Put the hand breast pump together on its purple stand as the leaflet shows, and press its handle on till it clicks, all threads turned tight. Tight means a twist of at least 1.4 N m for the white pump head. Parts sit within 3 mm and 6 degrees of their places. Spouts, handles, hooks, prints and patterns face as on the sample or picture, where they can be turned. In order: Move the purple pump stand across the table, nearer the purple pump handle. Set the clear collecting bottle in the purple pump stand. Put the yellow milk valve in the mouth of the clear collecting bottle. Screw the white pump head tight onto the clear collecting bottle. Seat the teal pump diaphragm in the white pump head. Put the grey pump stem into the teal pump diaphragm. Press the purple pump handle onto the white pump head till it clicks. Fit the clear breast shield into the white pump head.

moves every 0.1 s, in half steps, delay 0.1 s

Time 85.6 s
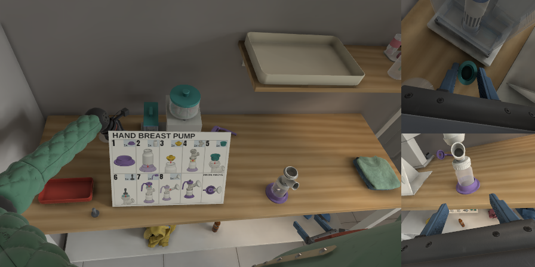C550 R626732352470537588595499532080e733641251 L457736433548585523541502409036e409647303

L493398502505548505500
L491392502507560506500
L495386503511568507500
L502386501514574504500e501448544
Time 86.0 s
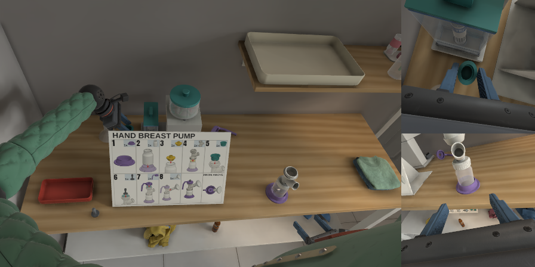C550 R626732352470537588595499532080e733641251 L456717434551586509504508400036e406637309

L511388497518580501500e503450544
L522392489523584498500e504458538
L535396485527588493500e508466533
L547404479532588490500e507472527
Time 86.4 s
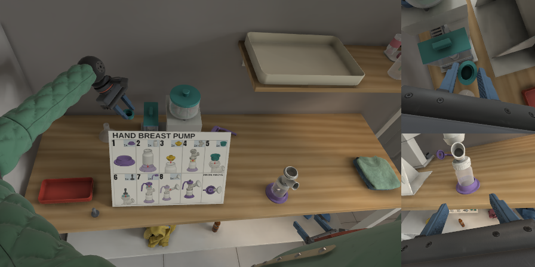C550 R626732352470537588595499532080e733641251 L460695433552585492448524418036e405627315

L559416474536588489500
L570428469540586488500
L582442466543584487500
L589454462545582485500e509506506
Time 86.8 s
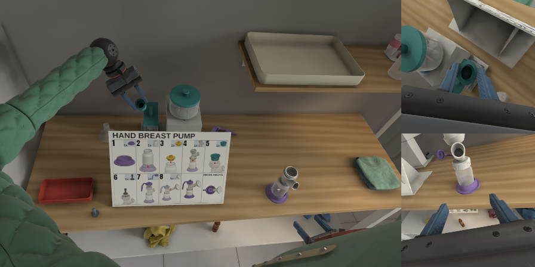C550 R626732352470537588595499532080e733641251 L474680427551585484415545472036e405625316

L593464461547578486500e509508506
L598474458547574486500e511514505
L603480457547572488500
L605484456549572488500
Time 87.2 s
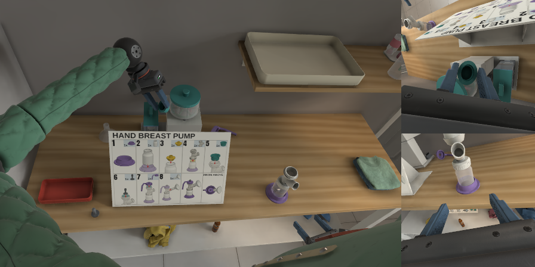C550 R626732352470537588595499532080e733641251 L495674419550585485422552536036e407627316

L602488459550570491500
L602492459550568493500
L604494462551568495500e524516519
L604498462552570498500e525514521
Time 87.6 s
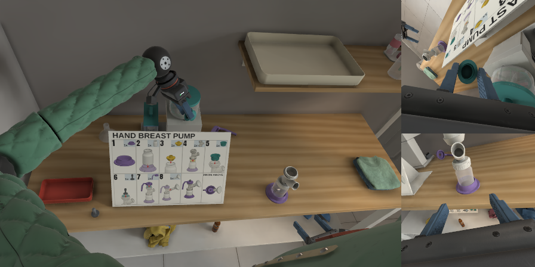C550 R626732352470537588595499532080e733641251 L518673411549587492456532584036e411632318

L603500463554572500500e529514524
L602504465553574502500e533512530
L601510465554576506500
L595514470555574511500
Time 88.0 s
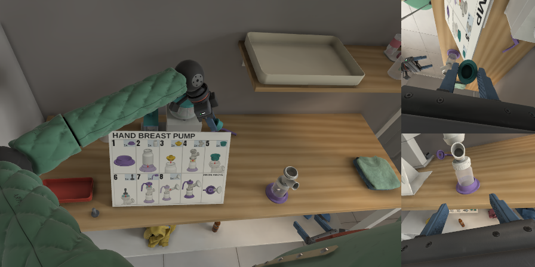C550 R626732352470537588595499532080e733641251 L539675404545589501508494599036e417634324

L590518472554574515500
L587522476553576518500
L584526479550576522500
L580530478548576523500e551478555
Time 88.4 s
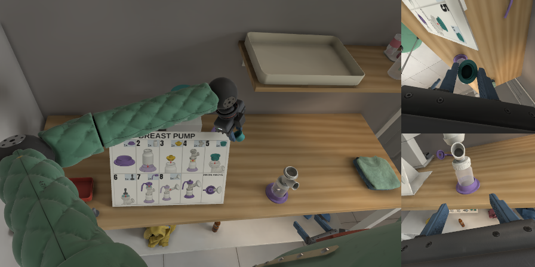C550 R626732352470537588595499532080e733641251 L560681399536592515566463566036e426633333

L581534474548578523500e555474556
L580534474546578523500
L581534470544580522500
L581534468544582522500
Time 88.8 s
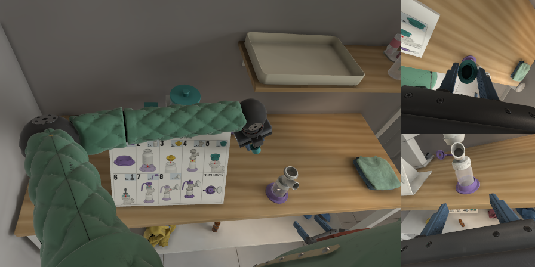C550 R626732352470537588595499532080e732641251 L576688395533591524592463514036e437628344

L582534464544586520500
L581534462541584517500
L583534460541582517500
L574532462538574514500
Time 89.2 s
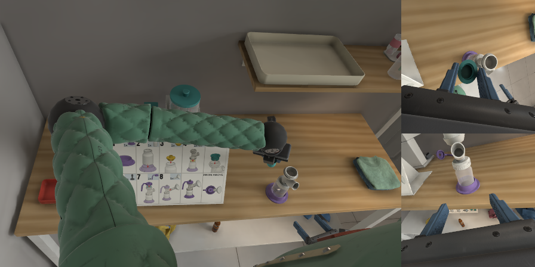C550 R626732352470537588595499532080e732641251 L593696388537588531584482449036e450621354

L565526466534564511500
L544518475523546508500
L530510481515532504500
L513504491508514502500
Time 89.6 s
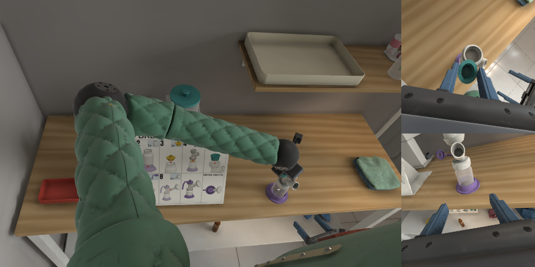C550 R626732352470537588595499532080e732641251 L604701383543584532561499420036e460617360

L503500495502504501500
hold
hold
L510498503
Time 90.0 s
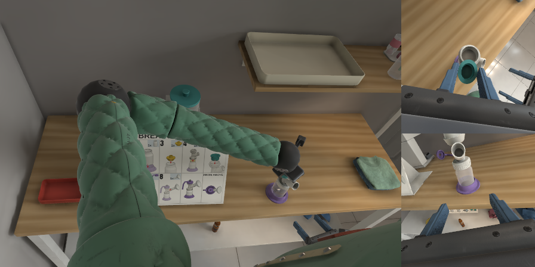C550 R626732352470537588595499532080e732641251 L604701382543584532559500419036e461617360

L522498512
L534502520
L539508525
L530516518e540518507
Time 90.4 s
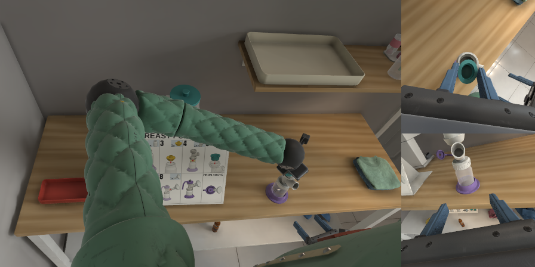C550 R626732352470537588595499532080e732641251 L611702386543584532559500419036e467617363

L516520510
L504518501
L499510498
hold
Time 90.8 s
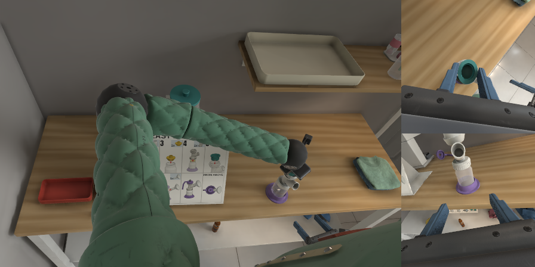C550 R626732352470537588595499532080e732641251 L613706388544584532559500419036e470620362

L499502498500500500517
hold
hold
hold
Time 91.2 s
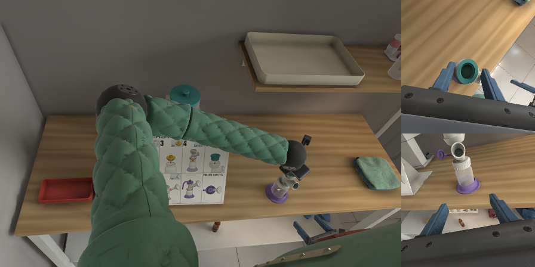C550 R626732352470537588595499532080e732641251 L613707388544584532559500419053e470620362

L499496498
hold
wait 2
L499488498
L499480498
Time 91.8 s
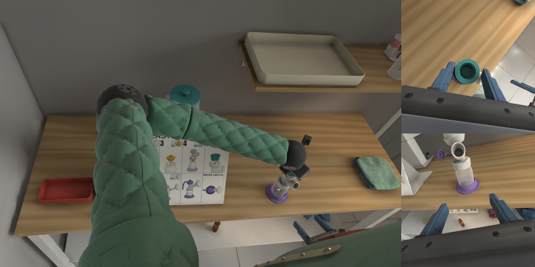C550 R626732352470537588595499532080e732641251 L613706388544584532559500419053e470620362

L499474498
L499476496
hold
hold
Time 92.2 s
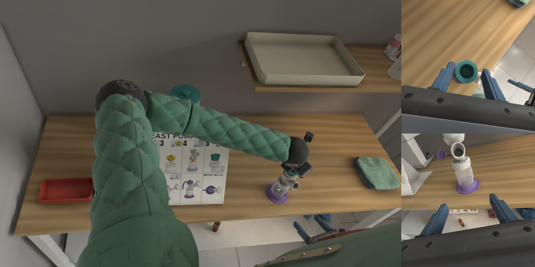C550 R626732352470537588595499532080e732641251 L613702388543584532559500419053e469617363

L501496498
L501496498500500500477
hold
hold
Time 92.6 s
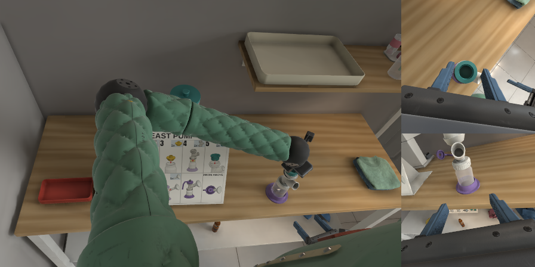C550 R626732352470537588595499532080e732641251 L613702388543584532559500419040e469617363

hold
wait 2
L499500498
L499506498
L499512498
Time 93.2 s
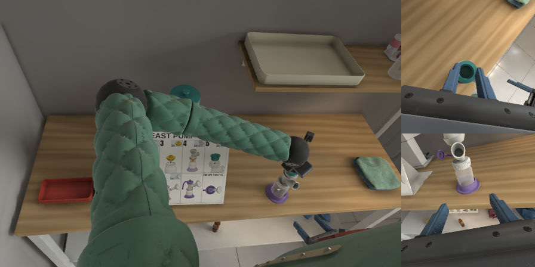C550 R626732352470537588595499532080e732641251 L613703388543584532559500419030e470618363

L499520498
L499524498
L499524498
L499516498
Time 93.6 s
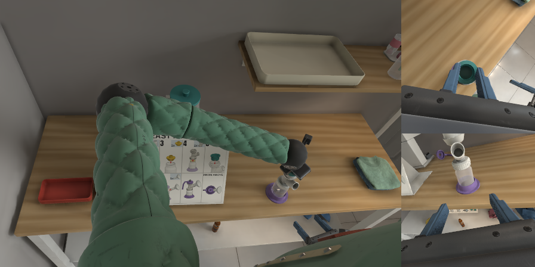C550 R626732352470537588595499532080e732641251 L613707388544584532559500419030e470620362

L497514497
L497512497
hold
hold
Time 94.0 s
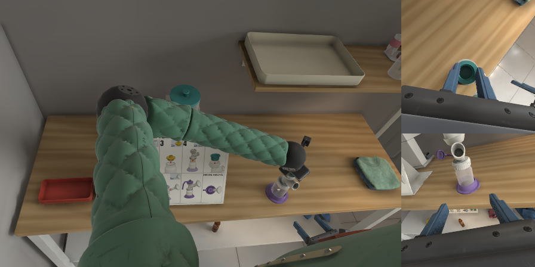C550 R626732352470537588595499532080e732641251 L613707388544584532559500419030e470621362

hold
R486498498500498500460 L495504497
R469498498499496498460 L493492494
R445496498499492498460 L486470490498498501500e489488501
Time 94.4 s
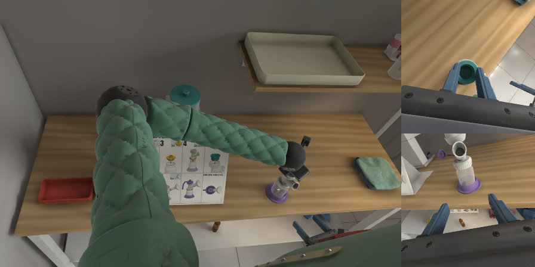C550 R623732352469538587594499534054e731643251 L613707388544584532559500419030e470620362

R422496498497490497500e483542526 L477444486496494499500e475478500
R401496498495486497500 L461426483489482493500
R389498497495484495500 L450420486480468488516
R381498497495484495500 L438422494470450482500
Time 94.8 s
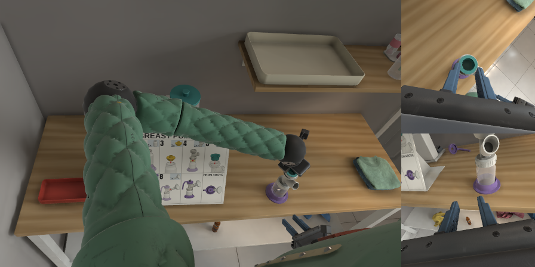C550 R604732352463541583591498542036e726654256 L606694386543585531569491428030e460617360

R381498497495484495500 L434430501461438477500
R385498498495482497500 L430440508455430474500
R382500499493482496500 L426446513452424471500
R384500500493484494500 L423456517453422469500
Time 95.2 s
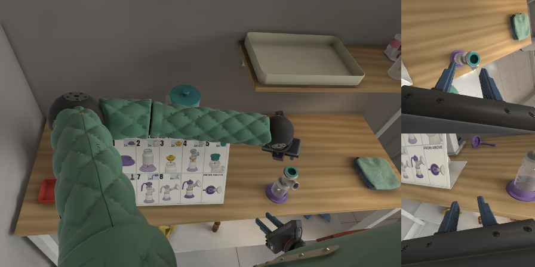C550 R576732352454546576584496553036e716669266 L589680388546585526589457484046e443623350

R385498498495484495500 L420462522453422467500
R385498496495482497500 L415466523455424467500
R383498498493482496500 L411472524455424467500
R383500497493484494500 L410480528455424465500
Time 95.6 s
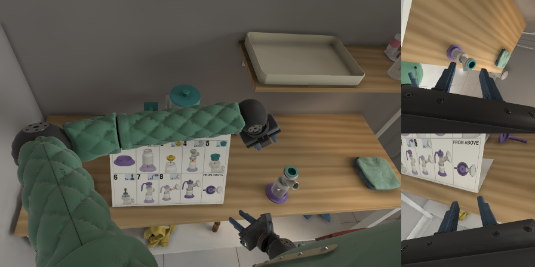C550 R555732352448550569578496562036e703683280 L573674392551582525572443540046e428634334

R383498497495484495500 L409488531456426463500
R385498498495484495500e416554566 L406494535456426463500
R385498498493482496500e412550567 L403498538457426461500
R385498496493482496500 L403502538457430459500
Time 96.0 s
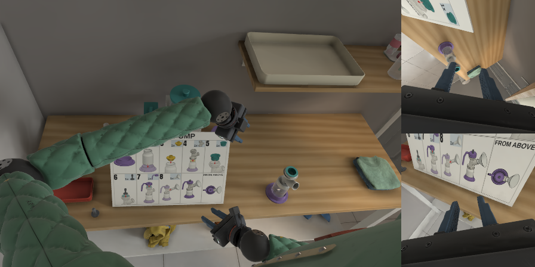C550 R527733352442555560569495572036e685695292 L551673401559575529515454588046e417644316

R387500497495484495500 L402506540458432458500
R385498498495484495500 L400508541458432458500
R387498498495484497500e397532566 L402512540458436456500
R387498499493484496500e396528563 L404512541457438453500
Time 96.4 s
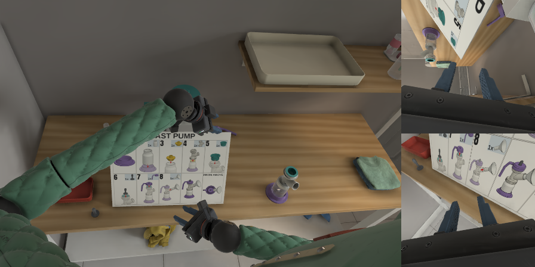C550 R506733352438559552562495579036e665703305 L533675409565567536467482593046e411653299

R385498496493484494500e390522564 L401512544454438448500
R385496498495484495500e392516564 L404510542454440448500
R388498499495484497500e392510562 L406512543454444446500
R389498497493484496500e391504560 L404512542453446444500
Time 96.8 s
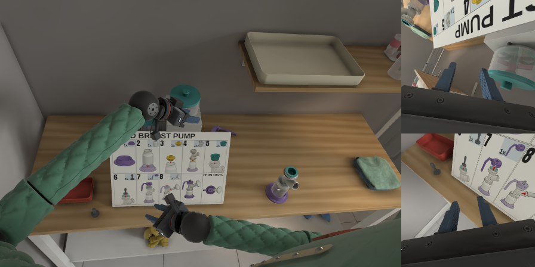C550 R482733352435563542552497585036e643707316 L512678418571555545433531568046e409659286

R387496497493482494500e389498559 L401512544452448441500
R389496497495484495500e389494557 L408510542450452441500
R390496500495484497500 L409514540448454440500
R403496499495486497500e400474581 L409512540446458440500
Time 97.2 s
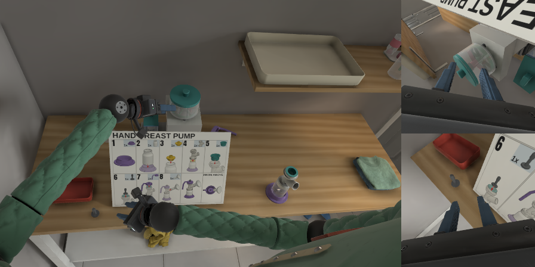C550 R457733351433567532542498591036e620706327 L491681427574541553441577523046e409663279

R419496499495488497500e415468579 L411512540444462437500
R440496498497490497500 L411514538442462437500
R466498497 L415518533442464439500
R486496496 L416522527442464439500
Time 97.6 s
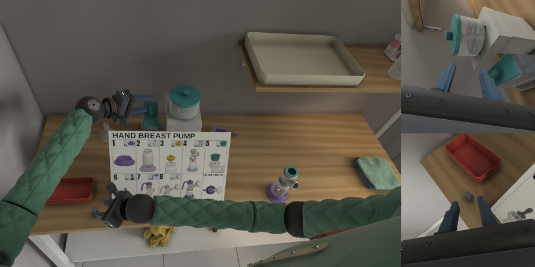C550 R443733352433569526536500593036e607701338 L471685436575531558482595473046e411666278

R499496498500498500500 L417528523444464439500e508504508
L416540519442460439500
L420552514445458444500
L424566504448456447500
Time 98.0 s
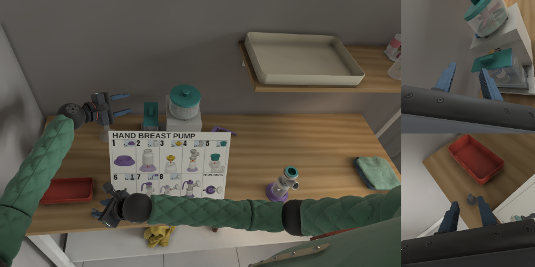C550 R443733351433569525535500594036e606701338 L453694440569525568533572440046e411666277

L428572497453454450500
L432582490459450452500e504514478
R502496499 L436586485464450455500
L439592480470450459500
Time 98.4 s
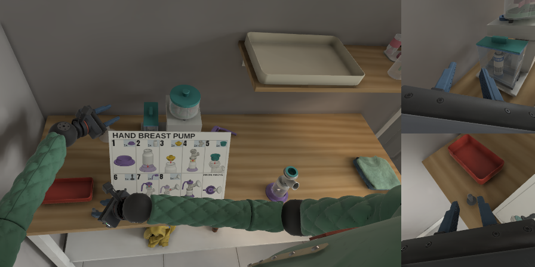C550 R443733351433569525535500594036e606701339 L438711439553525581574534442046e411669270

L445592475475452462500
L455582475482456468500
L463570478486462475500
L476552483490472483500
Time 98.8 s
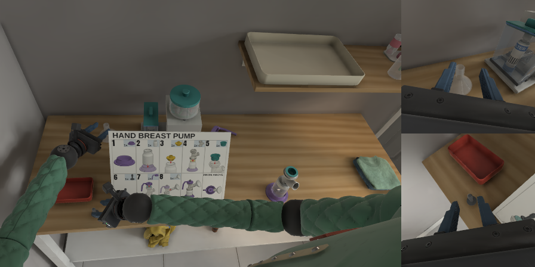C550 R443733351433569525535500594036e606701339 L428730434532528591594506465046e415674263

L487530488494482490500
L493512494497492495500
hold
L502496499500500500500
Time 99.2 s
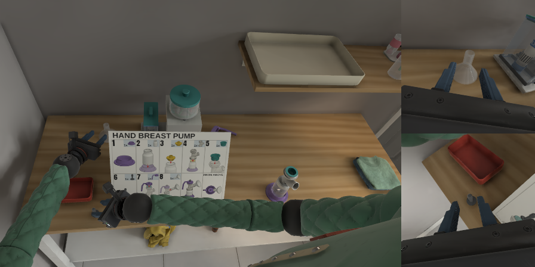C550 R443733351433569525535500594036e606701339 L425734432526529592596500473046e416676262

L504496499
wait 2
L504494499
R504496499 L506494502
hold
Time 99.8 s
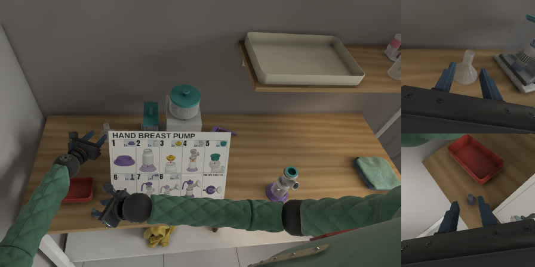C550 R443733351433569525535500594036e606701339 L426734432526529592596500473046e416676262

hold
L502496499
hold
R502500501
R495506503
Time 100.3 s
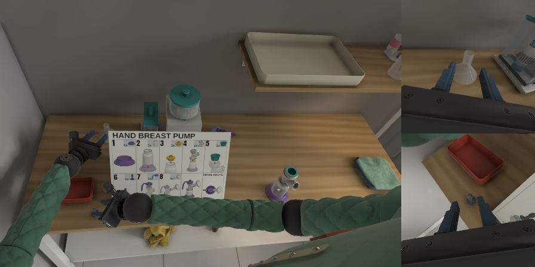C550 R443733352433569525535500594036e607701339 L426734433526529592596500473046e416676262

R488516505
R479530509
R472538511498500501500
R474534512
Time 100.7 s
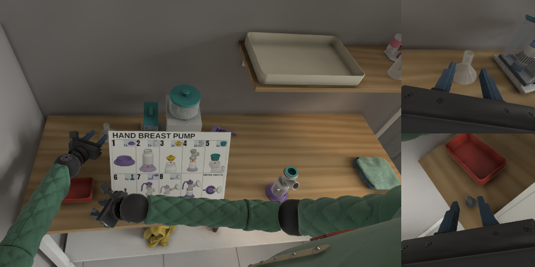C550 R439739353432569525535500594036e602701339 L426734433526529592596500473046e416676262

R480526511
R488514505e475498493
R493506502e479498492
Re486498498
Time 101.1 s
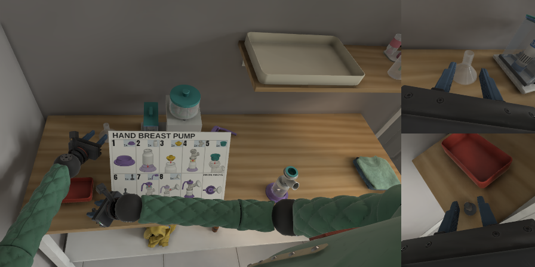C550 R435744355432569525535501594036e599700337 L426734433526529592596500473046e416676262

hold
R502498499500502500464
hold
hold
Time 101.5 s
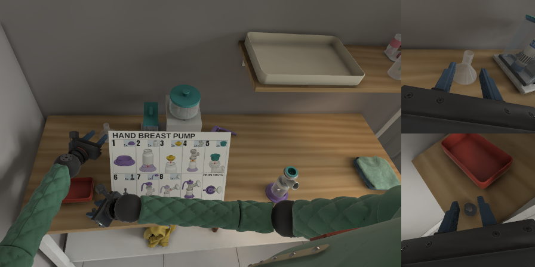C550 R435744355433569525536501593019e598701337 L426734433526529592596500473046e416676262

hold
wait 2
R504488499
R506478500
R518466501
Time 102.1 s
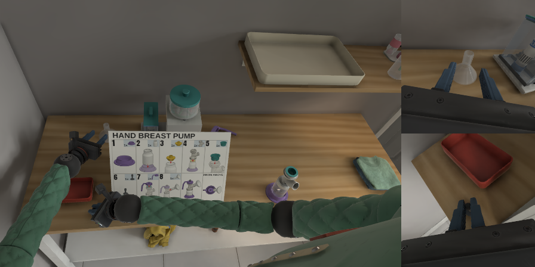C550 R435743355433569525536501593011e599700338 L426734433526529592596500473046e416676262

R534458503499500502500
R559456505501502504500
R581456507500502506500e574502510
R599460510500502506500e591502508
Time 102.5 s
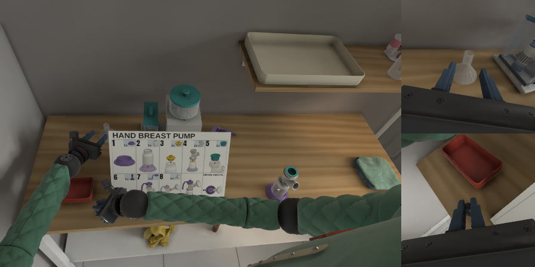C550 R444735356432568526537501593011e611701340 L426734433526529592596500473046e416676262

R607464512498502506500e599496510
R608468514499502504500e600490512
R607468516501502504500e602484513
R609470517e604480513
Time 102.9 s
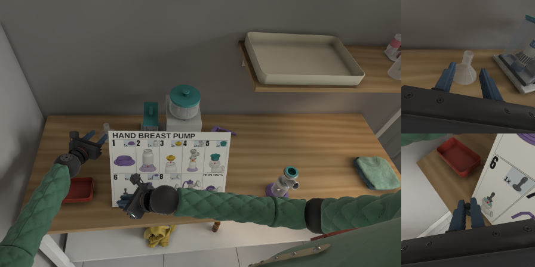C550 R466728359430566526538503593011e634699341 L426734433526529592596500473046e416676262

R611470519501500502500e605474516
R611472519503500503500 L502496499
R609474517
R611474519502498501500
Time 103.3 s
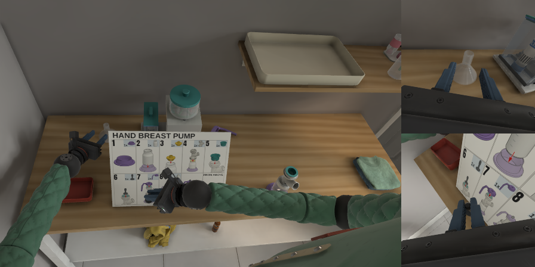C550 R492721364428564528538502592011e657693344 L426734433526529592596500473046e416676262

R610472521502498499500e602448521
R610472523e602446515
R608472521e600440512
R608470523e602430515
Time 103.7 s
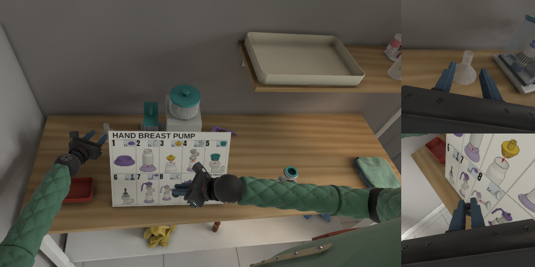C550 R512717368429564528537501593011e680681346 L426734433526529592596500473046e416676262

R608468523e598424512
R610466523501502498500e599418510
R606464522e591414508
R608462523499504498500e591406508
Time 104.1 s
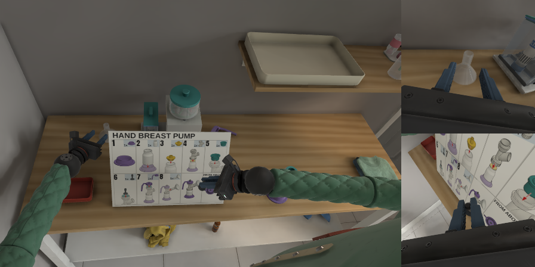C550 R534710373429565529538500592011e701664347 L426734433526529592596500473046e416676262

R606462520e588402505
R606460522498504499500
R604462520496506499500
R606462520497506497500
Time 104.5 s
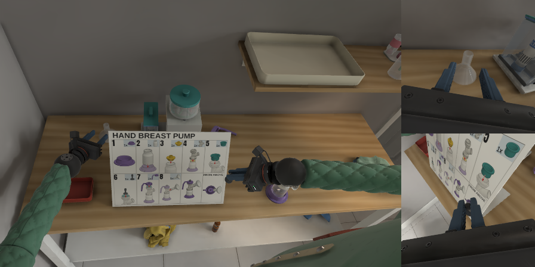C550 R557702378431566530540502591011e720642347 L426734433526529592596500473046e416676262

R609466519497506497500
R609472517499504498500
R612478516499504498500
R611484511499504498500
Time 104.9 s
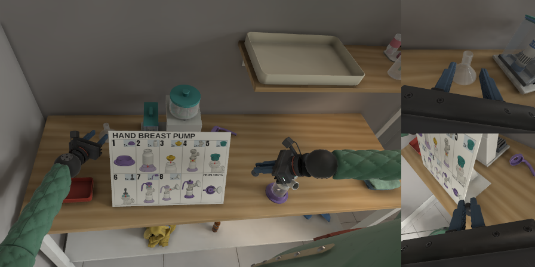C550 R580696382433568531544503590011e735613344 L426734433526529592596500473046e416676262

R611490509499506498500
R611498505501504496500
R607506502501504496500
R591510500
